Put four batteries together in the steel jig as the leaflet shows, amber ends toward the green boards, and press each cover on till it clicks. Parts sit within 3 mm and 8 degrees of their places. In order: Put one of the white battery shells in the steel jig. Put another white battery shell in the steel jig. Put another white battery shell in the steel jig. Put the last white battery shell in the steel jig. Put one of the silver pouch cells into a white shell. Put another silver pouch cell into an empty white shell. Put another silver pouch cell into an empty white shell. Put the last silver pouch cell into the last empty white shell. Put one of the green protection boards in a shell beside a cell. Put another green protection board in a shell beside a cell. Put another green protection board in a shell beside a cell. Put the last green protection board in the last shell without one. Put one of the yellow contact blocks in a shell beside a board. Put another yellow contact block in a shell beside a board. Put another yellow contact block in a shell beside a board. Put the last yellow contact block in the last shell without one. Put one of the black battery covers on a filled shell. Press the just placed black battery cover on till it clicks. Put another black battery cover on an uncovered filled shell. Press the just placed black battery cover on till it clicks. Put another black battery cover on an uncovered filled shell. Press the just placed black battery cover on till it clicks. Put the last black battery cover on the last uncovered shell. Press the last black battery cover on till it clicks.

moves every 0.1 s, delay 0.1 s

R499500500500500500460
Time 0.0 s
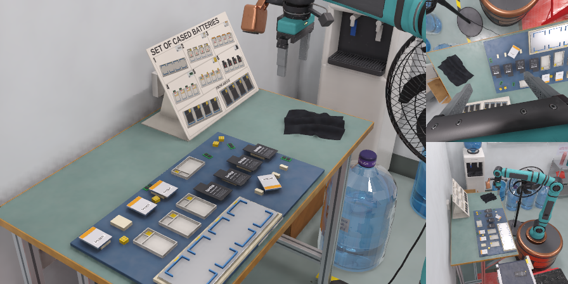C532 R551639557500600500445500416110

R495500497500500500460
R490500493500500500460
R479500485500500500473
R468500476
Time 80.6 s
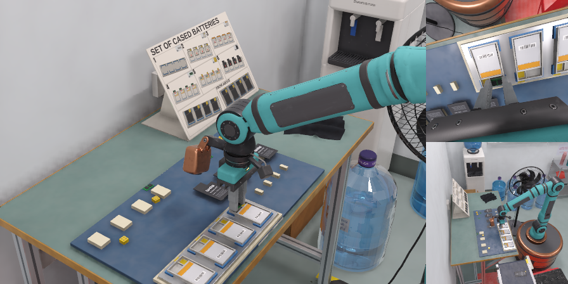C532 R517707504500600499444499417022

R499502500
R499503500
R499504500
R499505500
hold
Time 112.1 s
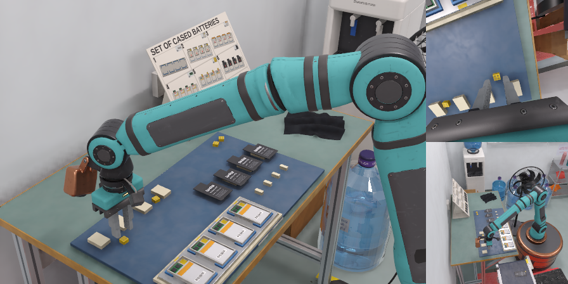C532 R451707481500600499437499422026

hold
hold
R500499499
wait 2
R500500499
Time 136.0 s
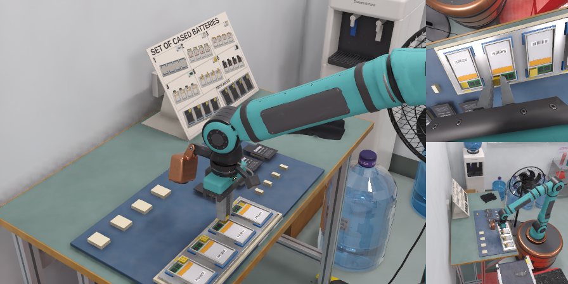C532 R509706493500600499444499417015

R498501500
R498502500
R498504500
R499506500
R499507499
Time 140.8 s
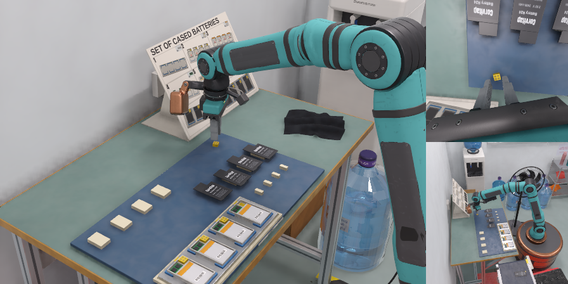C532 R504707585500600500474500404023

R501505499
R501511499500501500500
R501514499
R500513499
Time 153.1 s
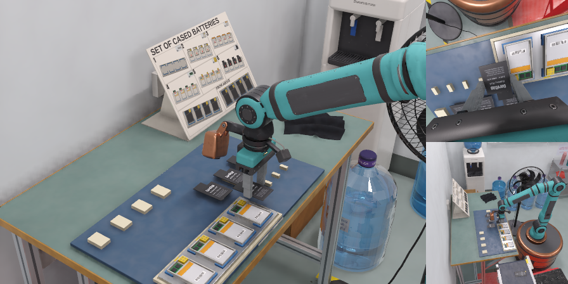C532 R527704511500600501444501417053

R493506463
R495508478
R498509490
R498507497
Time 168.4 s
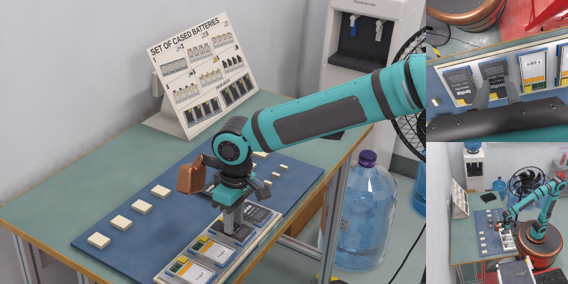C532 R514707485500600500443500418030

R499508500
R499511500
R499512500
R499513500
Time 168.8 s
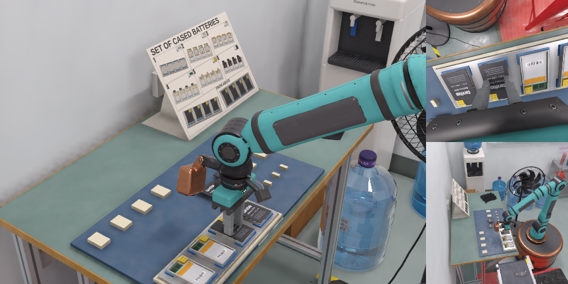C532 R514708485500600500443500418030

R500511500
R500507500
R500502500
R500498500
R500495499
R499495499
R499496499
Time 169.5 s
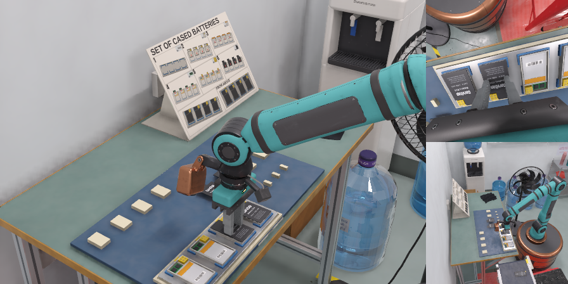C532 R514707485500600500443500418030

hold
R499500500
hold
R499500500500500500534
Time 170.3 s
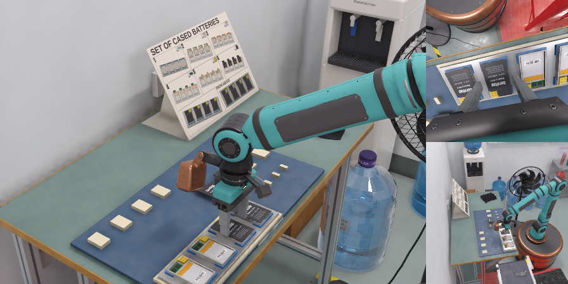C532 R514705487500600500443499418064

R500497554
R500499563
R501500568
R500500570
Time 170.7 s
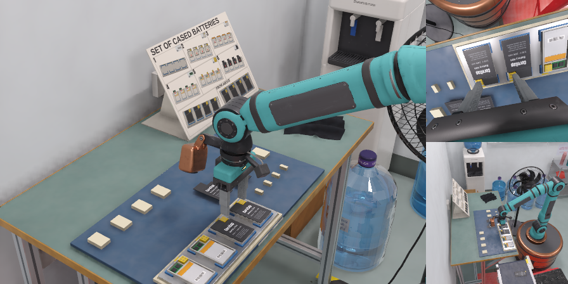C532 R514704507500600499443499418064

R501501570
R501501569
R501502564
R500503556
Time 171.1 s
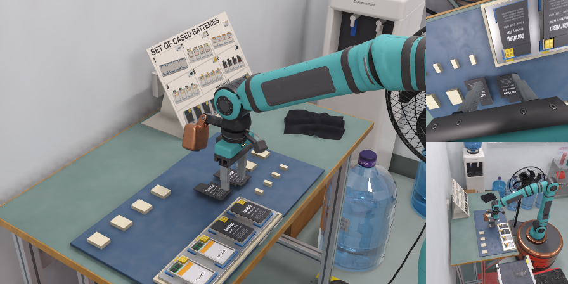C532 R515704530500600499443499418064

R500505541
R500507525
R499505511
R499503504
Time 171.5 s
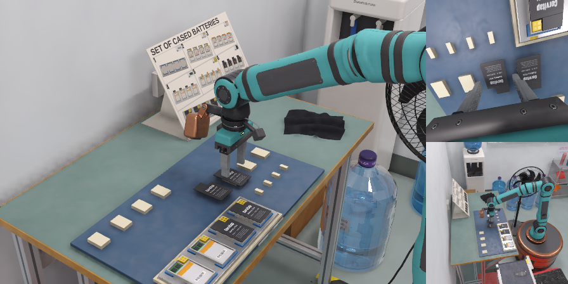C532 R515706542500600499443499418064

hold
hold
R500500499
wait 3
R500499499
hold
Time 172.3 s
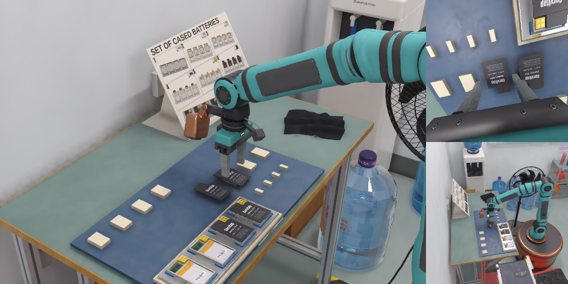C532 R516706542500600499443500418064

hold
hold
R500506499
R500511499
R500515499
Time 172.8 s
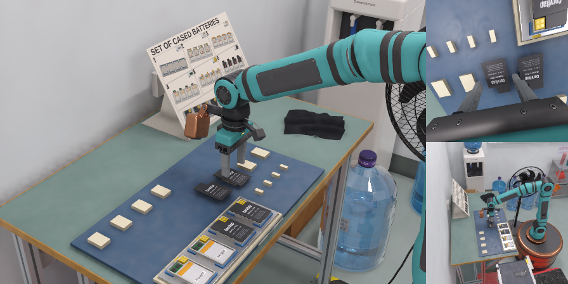C532 R516707542500600499443499418064

R499513499
R499510499
R499507499
R500505500
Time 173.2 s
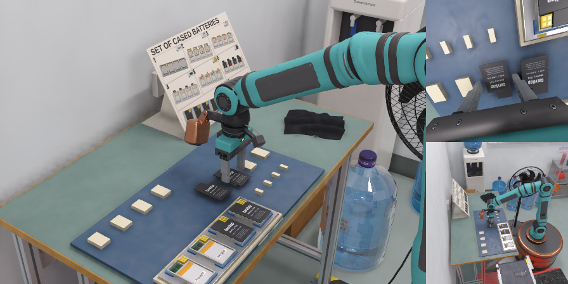C532 R516711542500600499443500418064

hold
hold
hold
R499500499500500500486
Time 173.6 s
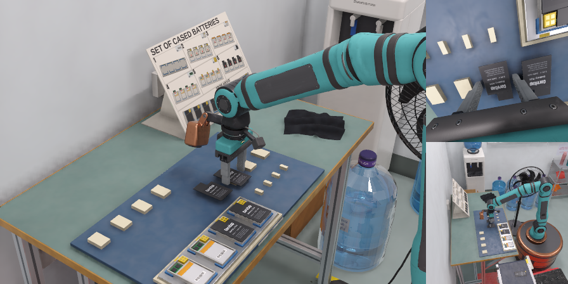C532 R516712542500600499443499418064

hold
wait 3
R500500500500500500497
hold
hold
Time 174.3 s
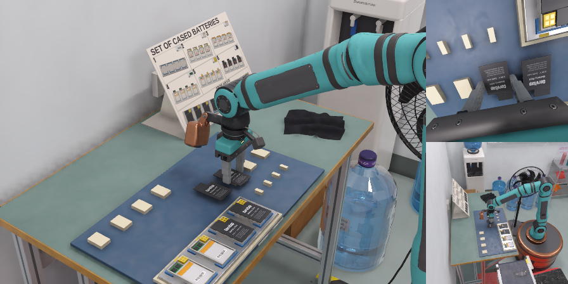C532 R516712542500600499443499417053

hold
R499496499
R499492497
R497483488
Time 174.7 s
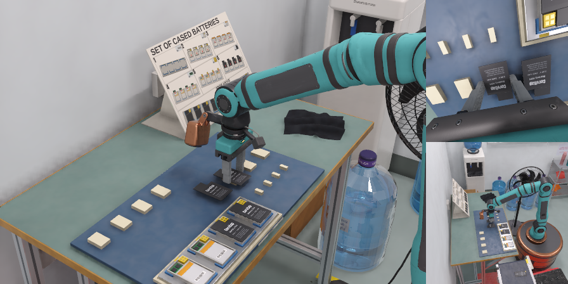C532 R516711542500600499443499418053

R496478476
R493479459
R490487445
R489495437
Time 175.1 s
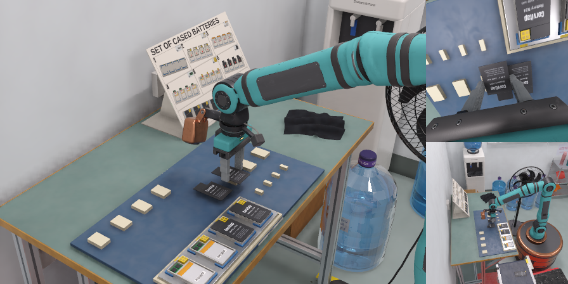C532 R514705530500600500443500418053

R488498434
R489500433
R488500433
R488501432
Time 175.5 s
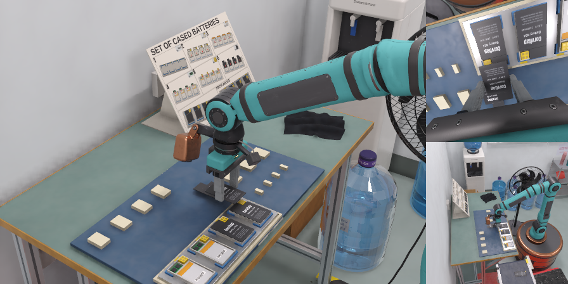C532 R510704507500600500443500417053

R488501433
R488501432
R488501434
R488502438
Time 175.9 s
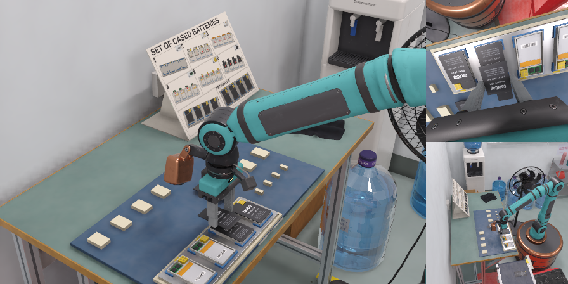C532 R506704484500600500444500417053

R490504446
R493506462
R495509478
R497509490
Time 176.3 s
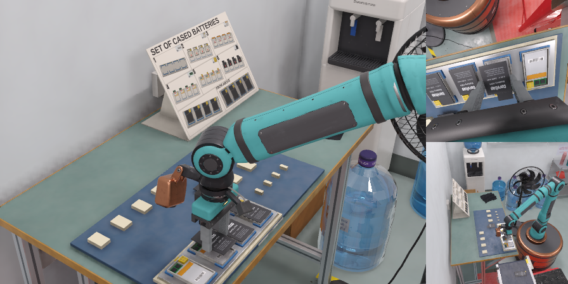C532 R503706469500600500444500417053

R498507496
hold
R499502500
hold
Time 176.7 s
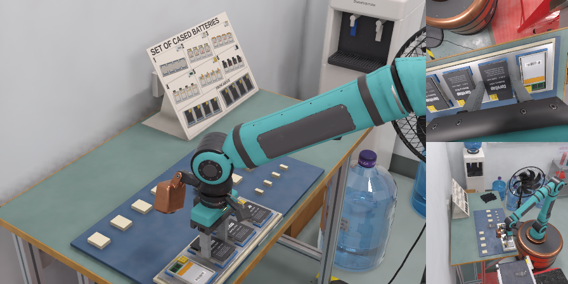C532 R503707468500600499443499418053

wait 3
R498501500
hold
hold
R499501500
hold
hold
R499501500500499500500
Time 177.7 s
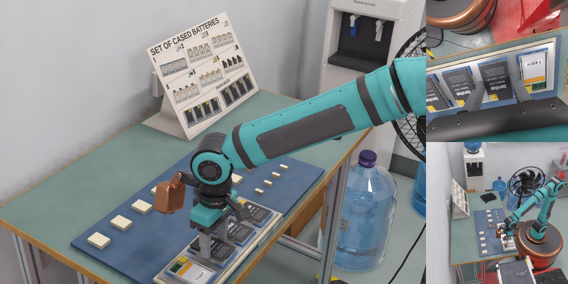C532 R503708468500600499444499417053

R499502500
R499504500
R499505500
hold
hold
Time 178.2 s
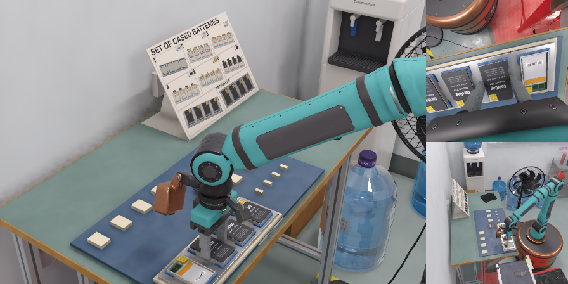C532 R503709468500600499444499417053

hold
R499501500500500500510
hold
hold
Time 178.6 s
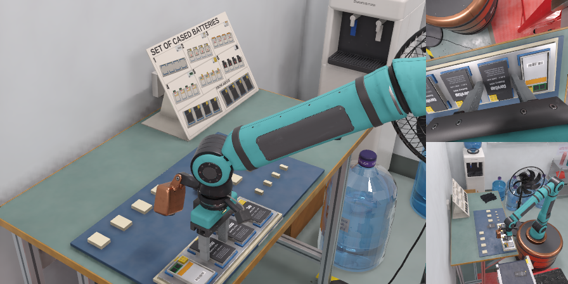C532 R503709468499600499444499417063

hold
R499500500
R499498500
R499495500
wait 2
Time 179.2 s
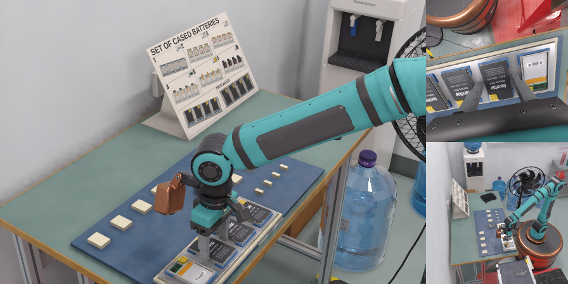C532 R503708469499600499444499417063

hold
hold
R499500500500500499467
hold
hold
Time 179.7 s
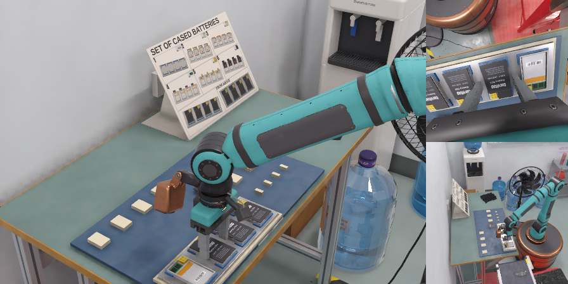C532 R503707469500600499444499417049

hold
R498501499
hold
R499503499
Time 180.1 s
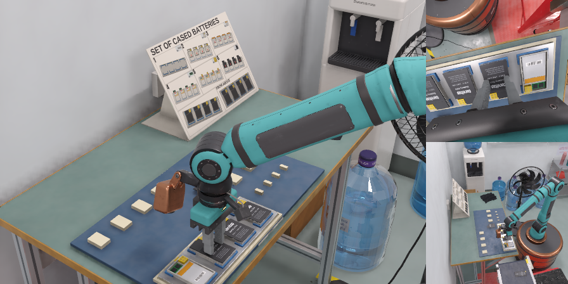C532 R503707468500600499444499417030

R499506500
R499509500
R499511500
R499513500
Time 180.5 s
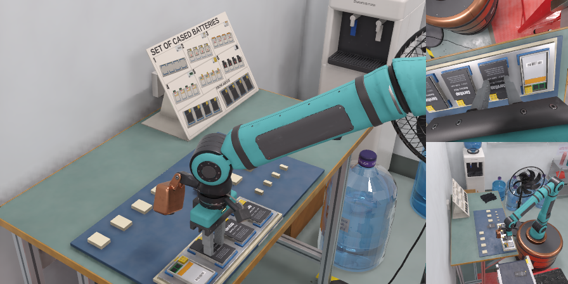C532 R503708468500600499444499417030

R499512500500500500500
R499509500
R499504500
R499500500
R499496500
R499494500
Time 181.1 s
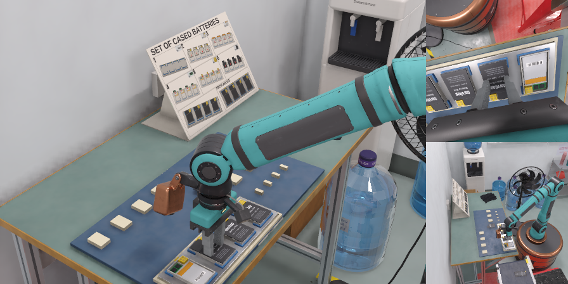C532 R502708469500600499444499417030

hold
hold
hold
hold
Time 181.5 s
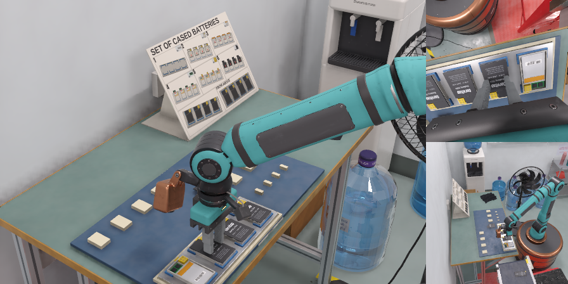C532 R502707469500600499444499417030

R499497500500500500534
R499494503
R499492518
R499494536
R498497554
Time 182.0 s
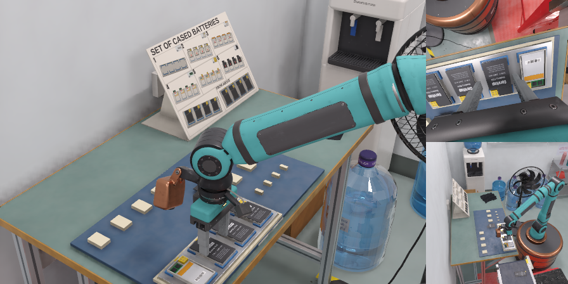C532 R503705472500600499444499417064

R499499564
R499500569
R499501571
R499501571
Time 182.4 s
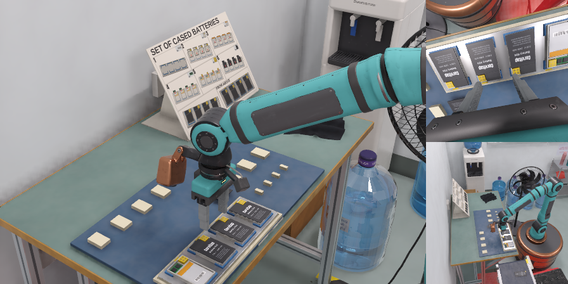C532 R503704494499600499444498417064

R498502570501501499500
R499502565
R499504557
R499505541
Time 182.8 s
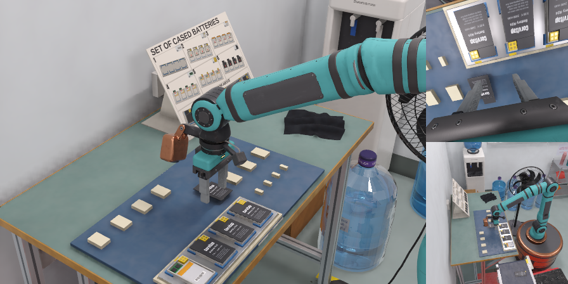C532 R503704517500600498443499418064

R499507525
R499505512
R499503504
hold
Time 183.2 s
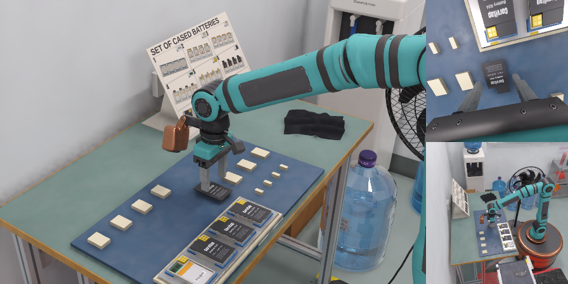C532 R503706526500600499443499418064

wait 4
R500500499
hold
hold
R499500499
hold
hold
R499506499
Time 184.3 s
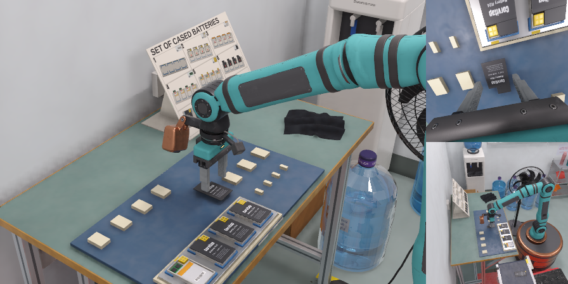C532 R503706526500600499443500418064

R500511499
R500515499
R499513500
R499510500
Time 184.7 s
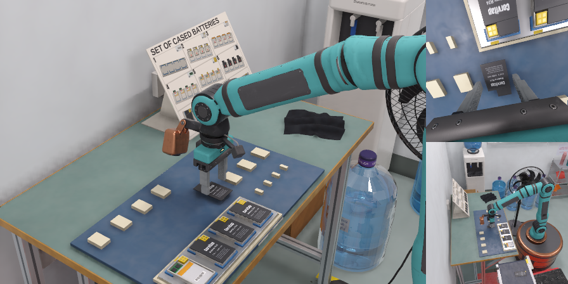C532 R503710526500600499443500418064

R499507500
hold
hold
R500501499
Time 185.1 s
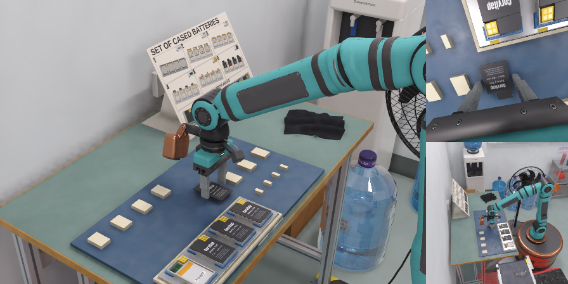C532 R503712526500600499443500418064

hold
hold
R499500499500500500486
hold
hold
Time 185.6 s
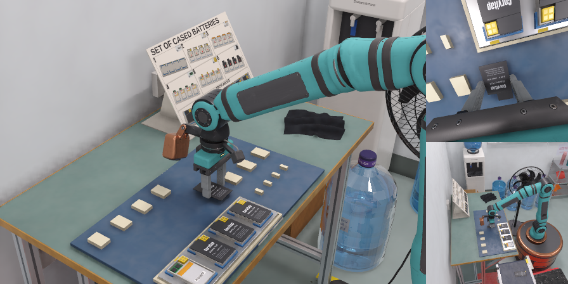C532 R503712526500600499443499418053

hold
R500500500500500500497
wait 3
R499497499
R499493497
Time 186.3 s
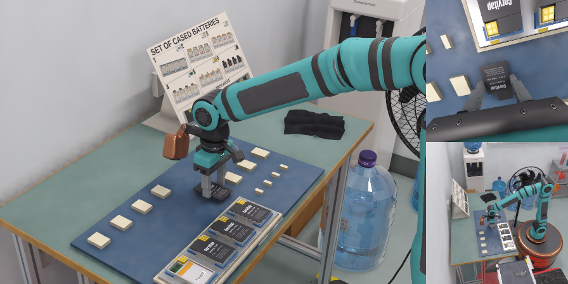C532 R503712526500600499443499418053

R497484488
R496479475
R493480458
R492487444
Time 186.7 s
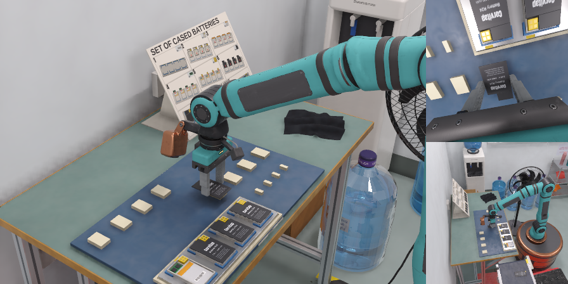C532 R501706519500600500443500418053

R491495436500500500500
R490499433
R490500432
R490501432
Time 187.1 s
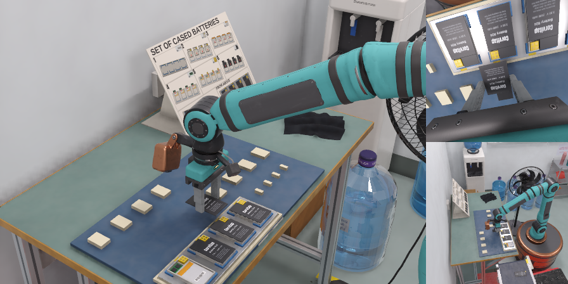C532 R498704497500600500443500417053

R490501432
R490501433
R490501432
R490501433
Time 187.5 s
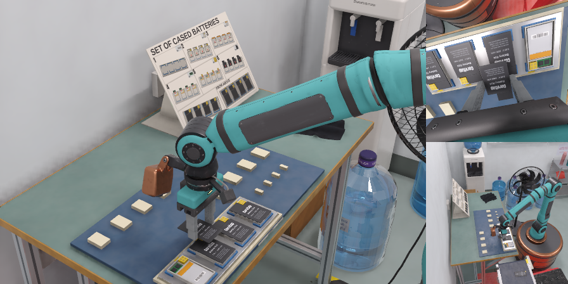C532 R495704473500600500443500418053

R490502438
R491503446
R493506462
R495508477
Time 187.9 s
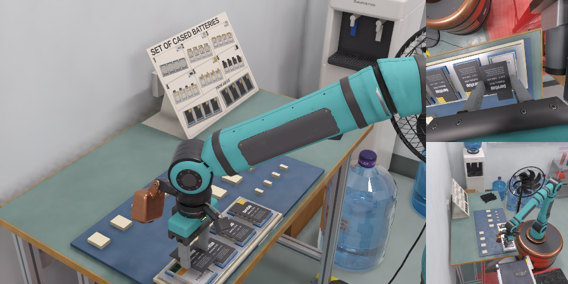C532 R492705454500600500444500417053

R497509490
R498507496
hold
hold
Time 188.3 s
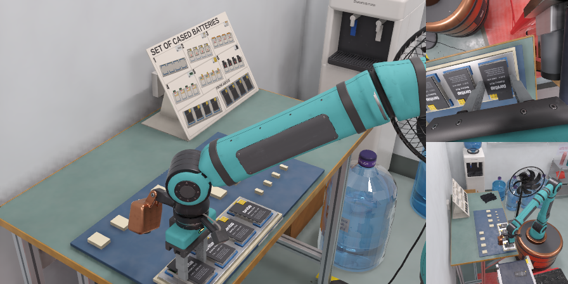C532 R491707452500600500443500418053

hold
hold
hold
R499502500
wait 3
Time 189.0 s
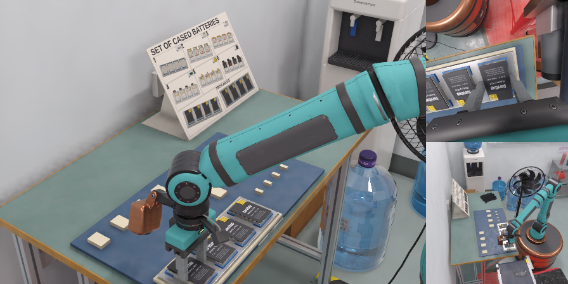C532 R491708452500600500443500418053

R499501500
R499502500
R499503500
R499504500
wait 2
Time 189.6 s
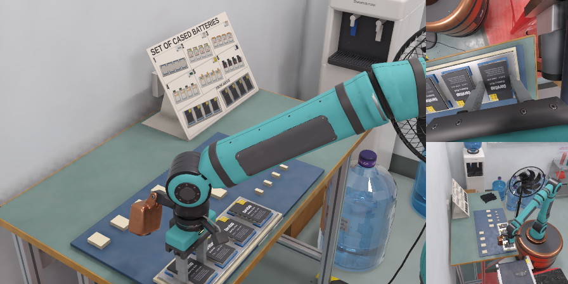C532 R491708452500600500443500418053

hold
R499501500500500500510
hold
hold
hold
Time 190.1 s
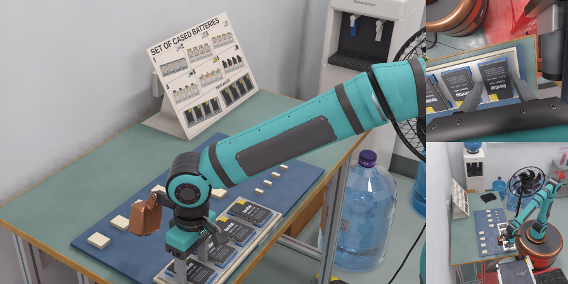C532 R491709452500600500443499418063

hold
R499498500
R499496500
hold
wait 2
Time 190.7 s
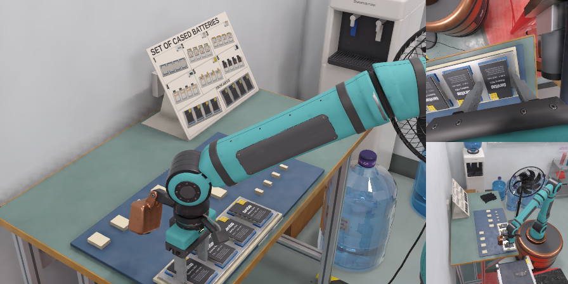C532 R491707452500600500443499418063

hold
R499501499500500500467
hold
hold
hold
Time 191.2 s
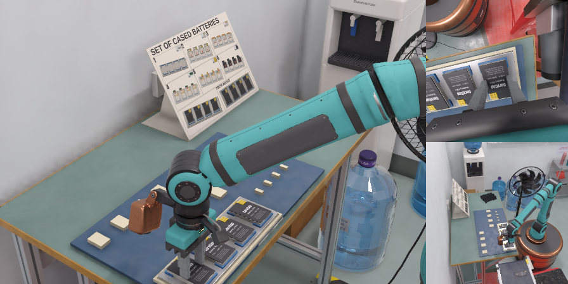C532 R491707452500600499443499418031

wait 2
R499502500
R499506500
R499510500
R499512500
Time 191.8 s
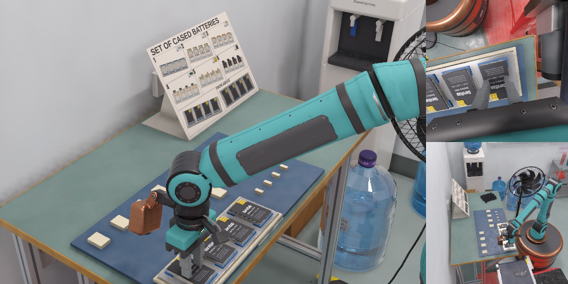C532 R491708452500600500443499418031

R499513500
hold
R499509500
R499504500
R499500500
R499496500
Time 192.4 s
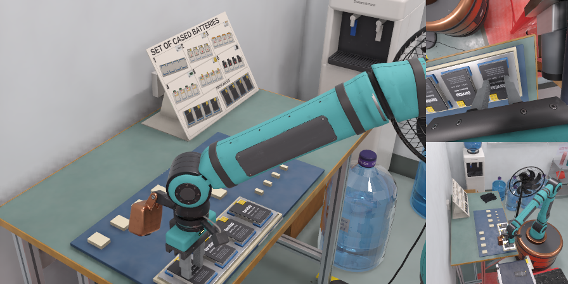C532 R491708452500600500443500418031

R499495500
R499495499
hold
hold
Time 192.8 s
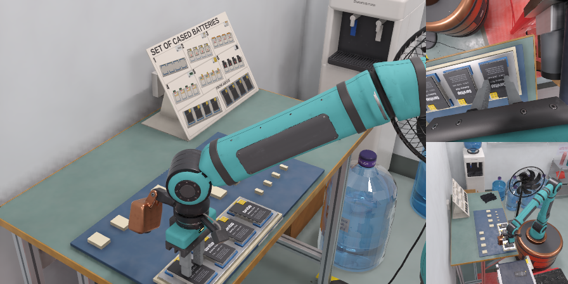C532 R491707452500600499443499418030

R499501500
hold
R499498500500500500540
R499492500500500500540
R499480500500500500537
